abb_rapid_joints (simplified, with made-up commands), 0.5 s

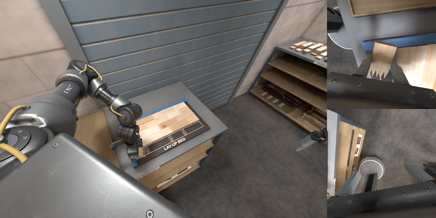R joints 120 42 -122 108 -73 18 152, 506 -330 339, 0 0 -100, 0 -100 0, 110. L joints 76 47 -122 132 -62 -34 116, 298 303 79, 0 0 -100, 80 60 0, 47. Torso joints 905. Base. Head 29 49. Camera 119 38 749, 58 32 -75, 48 -88 0
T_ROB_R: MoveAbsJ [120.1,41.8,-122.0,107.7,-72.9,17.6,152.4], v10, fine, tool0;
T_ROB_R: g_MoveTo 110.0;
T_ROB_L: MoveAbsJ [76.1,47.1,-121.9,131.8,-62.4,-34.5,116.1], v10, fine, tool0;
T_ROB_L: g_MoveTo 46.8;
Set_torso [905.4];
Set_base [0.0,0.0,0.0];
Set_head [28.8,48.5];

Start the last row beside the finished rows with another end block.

T_ROB_L: MoveAbsJ [76.8,42.2,-120.0,128.5,-63.4,-31.4,136.5], v80, fine, tool0;
T_ROB_L: g_MoveTo 32.8;
